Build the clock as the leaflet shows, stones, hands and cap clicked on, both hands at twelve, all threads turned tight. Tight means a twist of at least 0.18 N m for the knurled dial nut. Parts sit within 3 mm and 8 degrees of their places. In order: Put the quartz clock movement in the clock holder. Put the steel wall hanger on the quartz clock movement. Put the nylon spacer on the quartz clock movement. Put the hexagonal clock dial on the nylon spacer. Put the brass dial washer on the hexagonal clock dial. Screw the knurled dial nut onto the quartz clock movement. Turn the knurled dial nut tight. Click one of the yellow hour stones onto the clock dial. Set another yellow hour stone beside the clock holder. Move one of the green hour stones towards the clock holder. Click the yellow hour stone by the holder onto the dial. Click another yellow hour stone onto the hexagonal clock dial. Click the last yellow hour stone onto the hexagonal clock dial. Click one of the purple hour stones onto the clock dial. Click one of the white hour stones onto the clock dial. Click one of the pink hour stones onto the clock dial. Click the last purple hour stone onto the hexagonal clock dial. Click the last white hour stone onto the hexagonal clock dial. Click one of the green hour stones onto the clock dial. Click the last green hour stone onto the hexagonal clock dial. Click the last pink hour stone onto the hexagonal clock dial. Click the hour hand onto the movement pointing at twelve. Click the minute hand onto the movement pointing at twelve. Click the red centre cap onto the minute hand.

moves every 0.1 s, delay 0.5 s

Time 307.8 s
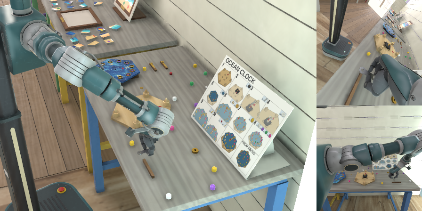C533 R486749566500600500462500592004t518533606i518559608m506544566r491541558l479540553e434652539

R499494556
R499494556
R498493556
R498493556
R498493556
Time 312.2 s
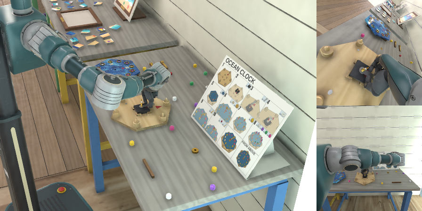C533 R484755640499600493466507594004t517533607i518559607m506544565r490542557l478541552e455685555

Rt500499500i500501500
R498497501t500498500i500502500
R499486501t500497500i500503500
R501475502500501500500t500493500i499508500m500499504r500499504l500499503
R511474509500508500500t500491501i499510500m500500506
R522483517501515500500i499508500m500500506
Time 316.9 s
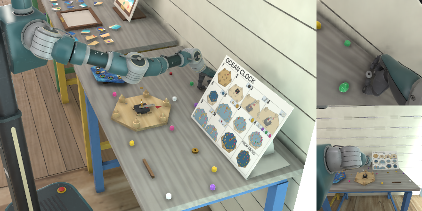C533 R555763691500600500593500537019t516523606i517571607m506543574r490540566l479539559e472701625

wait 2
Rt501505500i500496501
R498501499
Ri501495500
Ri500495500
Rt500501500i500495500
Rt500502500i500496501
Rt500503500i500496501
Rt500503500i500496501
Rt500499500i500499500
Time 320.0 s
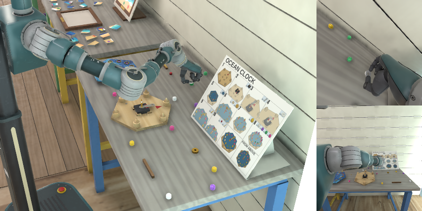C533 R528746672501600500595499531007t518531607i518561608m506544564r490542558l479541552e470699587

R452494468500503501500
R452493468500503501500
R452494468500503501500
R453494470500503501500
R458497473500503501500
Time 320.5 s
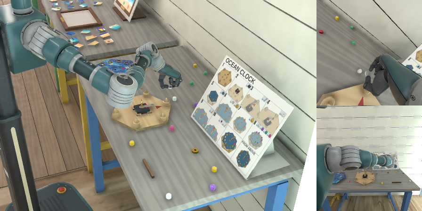C533 R505743655501600500597499526007t518531607i518561608m506544564r490542558l479541552e463692567

R471503481
R484510490
R494509497499500500500
R497504500
hold
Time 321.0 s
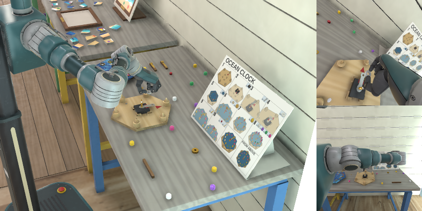C533 R481741638500600501598499521007t518531607i518561608m506544564r490542558l479541552e453679552

hold
hold
hold
hold
R499500499497500499500
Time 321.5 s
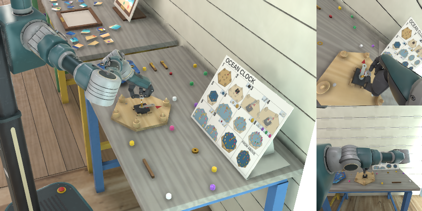C533 R478743637500600500598500520007t518531607i518561608m506544564r490542558l479541552e452678550

R499501499494500498500
R499502499494500499500
R499503500
R499506500
R498510500
R498513500
R498513500
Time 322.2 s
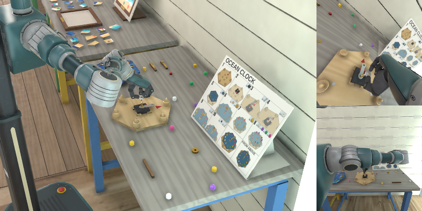C533 R479744636502600494598500521007t518531607i518561608m506544564r490542558l479541552e453681552

R499513501500500499500
R498513500
R498513500t499502499r499501500
R499512500t499501499i501496498m500500501
Rm500500502r500500501l500500501
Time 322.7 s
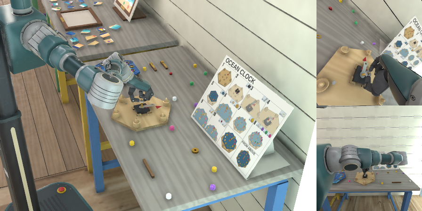C533 R479749636501600494598500520007t518531607i518561608m506544564r490542558l479541552e454683552

R499503501m500500503r500499502l500500502
R498500500
hold
hold
hold
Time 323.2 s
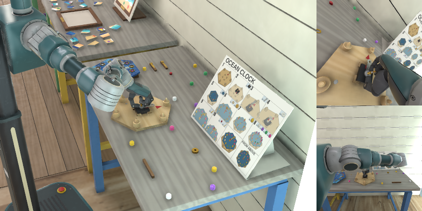C533 R479755636502600494598499520007t517531607i518561608m506544565r490542558l479541553e454686553

R499500501500501500500i500498499
Rt500499500i500499500
Ri500501500
R499497500500499500500t500498500i500502500
R499483500t500497500i500503500
R499468501t500495500i500506500m500500501r500500501l500500501
R498461501t500494500i499508500m500499504r500499503l500499503
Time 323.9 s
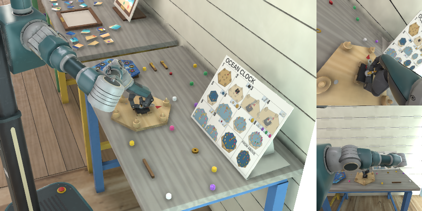C533 R479755636502600494598500520007t517530607i518561608m506544568r490541560l478541554e454686553

R498464501m500499505r500499505l501498503
R499477500m500500504l501499503
Rm500500503l501499502
Rr500500502l500500502
Rr500500501
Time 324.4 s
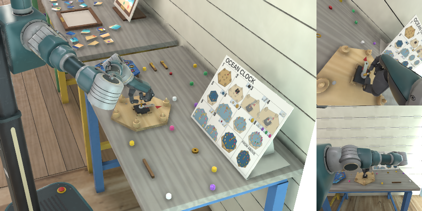C533 R479745636502600494598499521016t517525607i518568608m506544569r490541561l478540555e453681552

hold
Rt501518502i504493503m499498492r500498505l501499495
Rt501522501r499502509
Rt502524498i503495503m499498492r499502510
Rt503525494i500501503m500498496r499503510
Rt503519495i500503504r499504510
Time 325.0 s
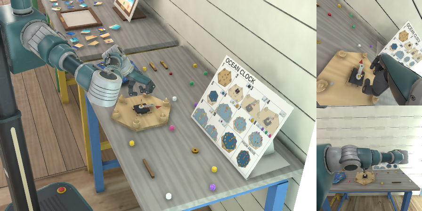C533 R479740636502600494598500521020t517522607i517571608m506543574r490540566l478539560e453679551

Rt502512499i500503504r499505510
Rt500505503i500503503r500506510
Rt500502505i500503503r500507509
Rt499500506i499503503r500508509
Rt499499505i500503503r500509509
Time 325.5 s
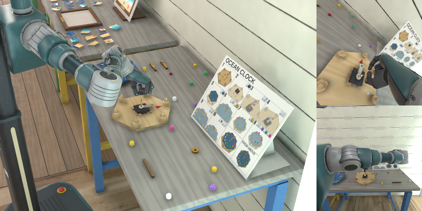C533 R479740636502600494598500521000t520554605i521566613m505540564r489542579l479538555e453679551

Rt499499504i500504503r500510508
Rt499499503i500504503r500511507
Ri500505503r500512507
R498498501500501500500t500500501i500505502r500512506
R498493504502503503500t500499501i500506502r500510505
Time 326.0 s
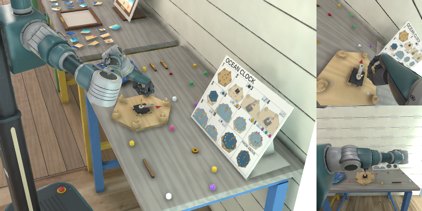C533 R479740636502600494598500521000t519558613i520573619m506540564r488552595l479538554e453679551

R497488508504506506500t500499501i500506502r500507504
R496490511506509510500i500505502r500505504
R495495514507511513500i500506501r500504504e507502507
R495500515508512514500i500506501r500504504
R496501515508513514500i500507500r500504503
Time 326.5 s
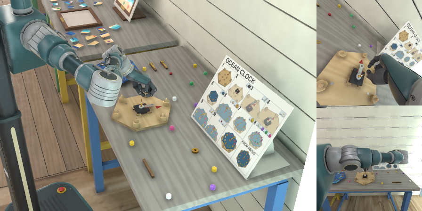C533 R478739636501600494598500520000t518555617i521580623m506540564r488570606l479538554e453680552

R494501514508513514500i500506500r500505503
R494501514508512514500i500506500r500505503
R494501514508512514500i500505500r500505503
R495502514508512514500r500505503
R495501514508513513500r500505502
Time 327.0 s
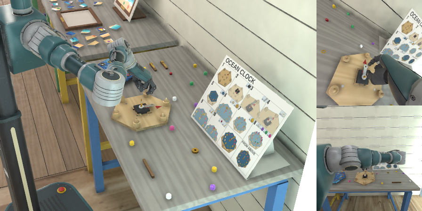C533 R476736643482598506598518504000t518554618i521591626m506540564r488579613l479538554e457682556

R494502514508513513500r500505502
R493502514508512514500r500505502
R494502514509512514500r500505502
R495502514509512514500r500505501
R494502514508512514500r499506501
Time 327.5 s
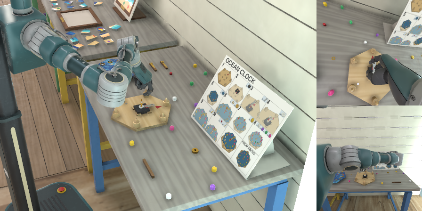C533 R473737650462589525590542487000t518554618i521599626m506540564r488587618l479538554e459685559

R493502514508512514500r499506501
R493502514508513513500r500505501
R493503514508513513500r500506500
R493503514508512514500r500505500
R493503514508512514500
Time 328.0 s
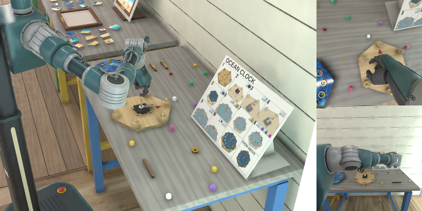C533 R471738658449573546573565477000t518554618i521599626m506540564r488595621l479538554e459687560

R493503514508512514500
R492502514508513513500
R492502514508512513500
R492503514508512514500
R492503514508512514500
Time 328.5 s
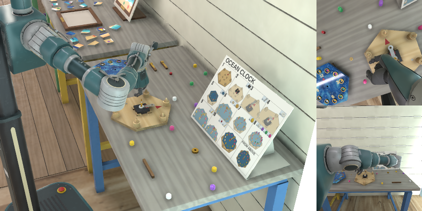C533 R467738666446552566549583474000t518554618i521599626m506540564r488605622l479538554e459690560

R492503514508513514500
R492503515508513513500
R492503515508512513500
R491503515508512514500
R491503515508512514500e497507500
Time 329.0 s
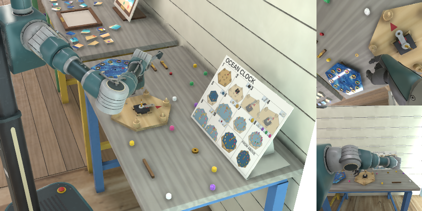C533 R464739673452529583521595479000t518554618i521599626m506540564r488605622l479538554e457694560

R491505514508512513500
R492509512507510511500
R493513509505508508500
R496510505502504504500
hold
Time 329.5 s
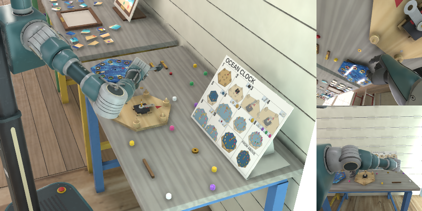C533 R461739681467507594494599490000t518554618i521599626m506540564r488605622l479538554e455698560

R498500500500500500500
hold
hold
hold
hold
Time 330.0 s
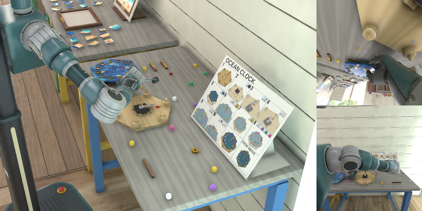C533 R459743686479495598478598501000t518554618i521599626m506540564r488605622l479538554e454703561

R497503505
R495507509500499501500
R495506513
R495503515501500501500
R495501516
R495500516
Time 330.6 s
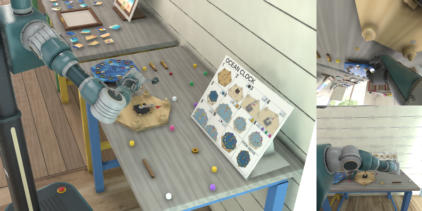C533 R459744686479495598478598501000t518554618i521599626m506540564r488605622l479538554e454703561

R496499515
R495499515
R495500515
R495499515
hold
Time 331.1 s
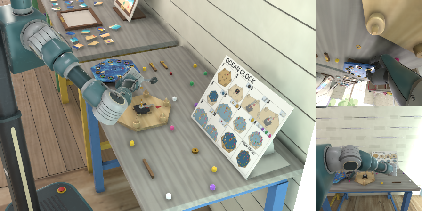C533 R457745693479493598477597502000t518554618i521599626m506540564r488605622l479538554e455709567

R498499504
hold
Ri501499500
hold
Rt503512492i501499500
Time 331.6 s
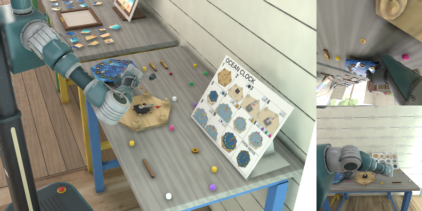C533 R456745700479494598477597501000t518554618i521599625m506540564r488605622l479538554e456712573

hold
Ri499501500
Ri499501500
hold
hold
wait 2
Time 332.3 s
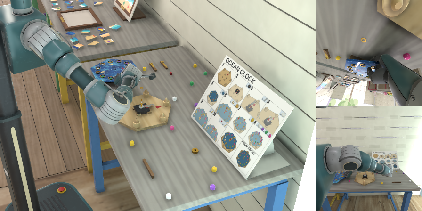C533 R456745700479494598477597501000t521564612i522598625m506540564r488605622l479538554e456712573

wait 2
Rt501507493i500492501r500490501
Ri500482502r500483503
Ri501482501r500484502
Rt501503496i501482500r499482501
R499498501500500500500t501501497i501482500m500501502r498482501
Rt502500498i500482500m499502503r498482500
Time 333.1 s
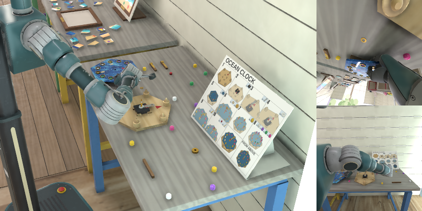C533 R456745700479494598477597501000t522567609i521597626m506540564r488603622l479538554e456712573

Rt501499498i499482499m499503504r498482500
Rt501501497i498482499m499504505r499482499
Rt502503496i498482499m500504505r500482499
Rt503506493i498482498m501504505
hold
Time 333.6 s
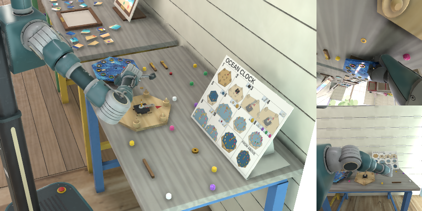C533 R456746700479495598478597500000t523570605i523588627m506539563r487591624l479538554e457712573

hold
R498492500m500498500
R499485498m500497500
R503478488m499496500
R509477476500499499500r500487499
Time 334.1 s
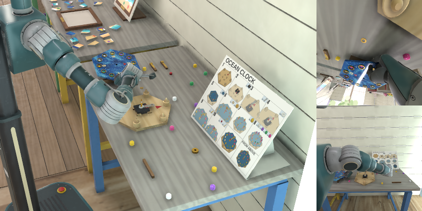C533 R456746700479495598478597500000t524567604i521583626m505541564r486586624l479538554e457712573

R515478461499499498500m500500501r500489499
R519481451498499498500t501507494i499485499m501503502
R520484447498499497500
R521484447498498497500
R521485447498498497500
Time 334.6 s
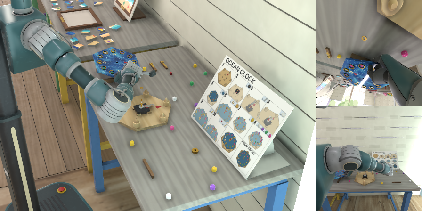C533 R457740697479495598478597500000t525567604i521583626m505538563r486583624l479538554e457707568

R521484447499499498500
R521484447499499498500
R521484447498499497500
R521484447498498497500
R520485447498498497500e485458494
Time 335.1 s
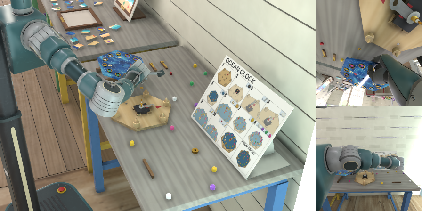C533 R467732672477502597483598494000t525567604i521584626m506539563r485583624l479538554e452684551

R520484447498498498500e484469494
R520485447498499498500e485475495
R519491448498499498500
R517502453498499498500
R511520469
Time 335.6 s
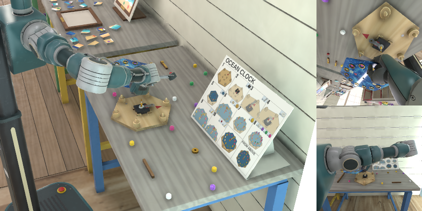C533 R478725645475508597488599489000t525567604i521584626m506539563r485583624l480538554e444657544

R504534487
R499534499
R498523501
R498510501
hold
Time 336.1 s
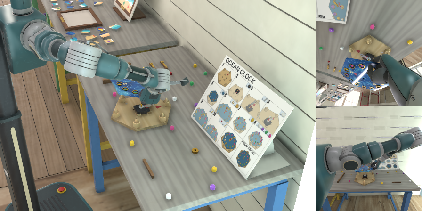C533 R489723620474514596493598484000t525567604i521584626m506539563r485583624l479538554e440649543

hold
hold
hold
hold
hold
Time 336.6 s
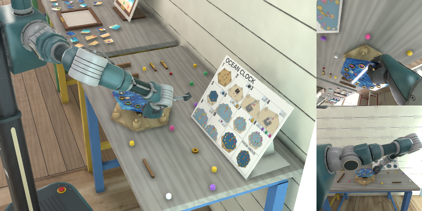C533 R490735619474513596493599484000t525567604i521584626m506539563r485584624l479538554e443656543

R498498501502499498500
R498498502503498495500
R497498503503498493500
R497498503502499494500
R498499502502499496500
R499500501
R499505500501500500500
R498509500
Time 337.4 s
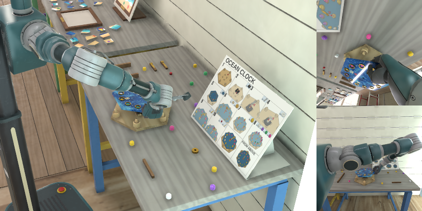C533 R489735619473513595499599486000t525567604i521584626m506539563r485584624l479538554e442655543

R498512501
R498511501
R499506500
hold
hold
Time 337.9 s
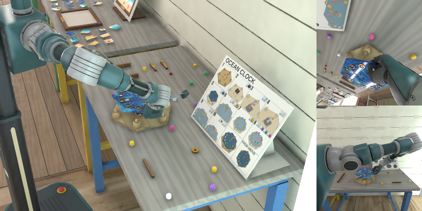C533 R489736620473513595503599487000t525567604i520584626m506539563r485584624l479538554e442656543

R498498501
hold
hold
hold
hold
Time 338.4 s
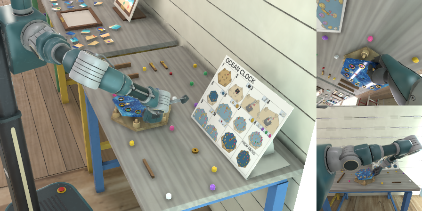C533 R489740620473513595503599487000t525567604i520584626m506539563r485584624l479538554e443658543

R499500501500501501500
hold
R498502501
R498504500501500500500
R498508500
R499509500
R498510501
R498506500
hold
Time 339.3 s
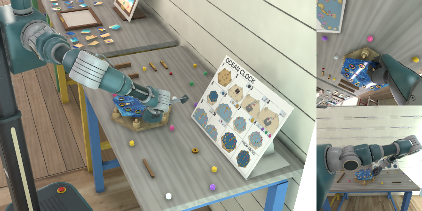C533 R489741620473514595502599486000t525567604i520584626m506539563r485584624l479538554e443658543

hold
hold
hold
hold
hold
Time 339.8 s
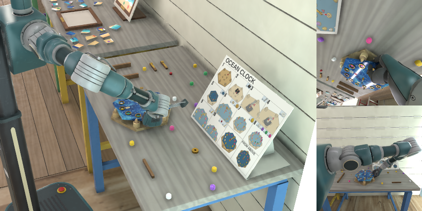C533 R489745620474513596503599487000t525567604i520584626m506539563r485584624l479538554e444661543

Rt496482515i500510500m499502502r500511499l499500500
Rt492470519i500516498m499502503r502515498
Rt491465518i500518497m499503504r503515498
R499500501500500500500t497490506i500514496m499502503r502506498
Rt502508498i500501500m500500502r500502499
Rt504514496i501496501m500498499r499498499
Rt503510496i501496501m501497497r498494500
Rm502497495r498493501
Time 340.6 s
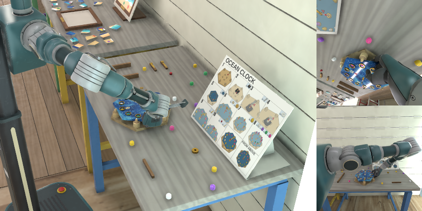C533 R489744620474513596502599487013t518542621i521598625m505541565r486594623l479538554e444661543

R498501500m503498494r498494502
Rm501500498r500499501
Ri500499500m499502502r501503500
Rr501504499
hold
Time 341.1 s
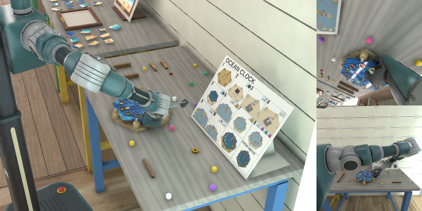C533 R489745620474513596502599487000t521552618i521595625m506539562r485588623l478538554e444661543

R500499496t499499501m499501502r501502499
R502500487
R504500480r502504499
R505500476m500500501r501505500
R505497476r501506500
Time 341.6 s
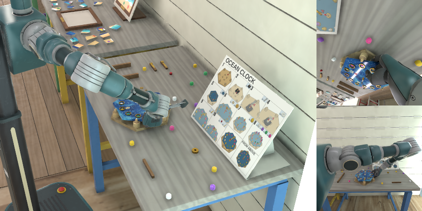C533 R489745620474513596502599487000t521552618i521594625m506540563r486590623l478538554e444661543

R505491478
R504484483t499499501m500500499r500499499
R502479488t499498501r500497499
R500481493t499498501
hold
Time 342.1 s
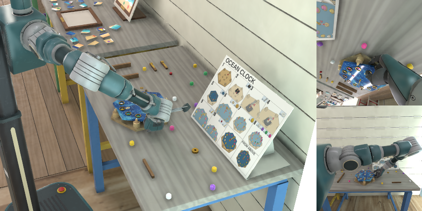C533 R492745611474513596502599487001t520551619i521594625m505540564r487595623l478538554e444660543

Rt499499501
hold
hold
hold
hold
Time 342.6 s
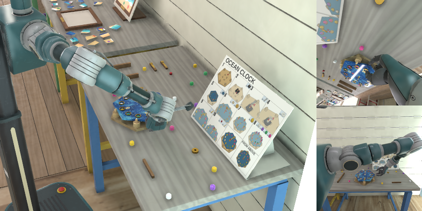C533 R493738605474513596502599487003t519549620i521594625m505540564r488593622l478538554e441654542

hold
R500499501499496496500
R500498501498491492500
R501497501498488488500
R500498501498486487500
R500498501497485486500
R500498502497485486500
